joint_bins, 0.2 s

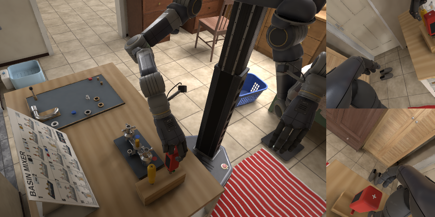R joints 6 66 -67 61 74 -63 -28, 556 92 1077, 0 0 -100, 30 96 0, 60, tips 15 9 125, 24 84 125, 6 84 125, -10 40 66, -21 39 59. L joints 76 30 -33 130 45 -115 -8, 346 352 1166, 0 0 -100, -100 0 0, 96, tips 15 12 123, 21 -106 124, 4 -106 125, -13 -107 122, -28 -104 102. Torso joints 750. Base. Camera 937 320 1693, -58 -43 -70, -62 78 4

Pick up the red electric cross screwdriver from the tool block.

129 123 121 127 129 136 126 160 128 128 128 128 128 128 128 128 128 128 128 128 128 128 128 127 129 129 128 129 127 129 255 128 128 128 128 128 128 128 128 128 128 128 128 128 128 128 127 128 128 128
